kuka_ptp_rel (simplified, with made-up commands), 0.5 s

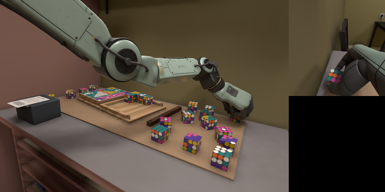R joints 39 46 44 -36 -54 101, 675 -590 44, 52 -25 -82, -43 -90 0, 21, tips 20 28 149, 20 82 150, 8 52 87, -13 49 78. Torso joints 616. Base. Camera -70 -377 296, 93 23 -28, 25 -97 4

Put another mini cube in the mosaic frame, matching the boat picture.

PTP_REL {A1 -0.01, A2 -0.49, A3 3.81, A4 1.31, A5 -2.69, A6 -2.30}
GRIP(5.0)
SET_thumb({thumb_x 1.0, thumb_y 4.5, thumb_z -1.3})
SET_index({index_x 0.6, index_y -3.9, index_z -0.6})
SET_middle({middle_x 0.1, middle_y 0.2, middle_z -5.7})
SET_ring({ring_x 0.0, ring_y 1.1, ring_z -4.4})
